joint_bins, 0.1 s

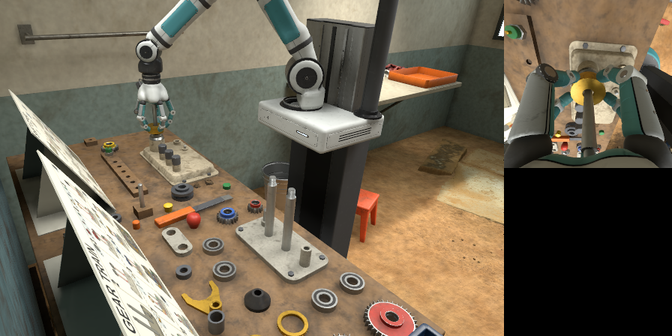R joints 34 24 109 0 46 -166, 475 -284 123, 1 0 -100, -67 75 0, 52, tips 0 -34 146, 32 -10 146, 20 28 146, -20 28 146, -32 -10 146. Torso joints 652. Base. Camera 892 885 572, -52 -73 -45, -82 57 4

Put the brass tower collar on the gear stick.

128 128 128 128 128 128 84 128 127 128 128 128 128 128 128 128 128 128 128 128 128 128 128 128 128 128
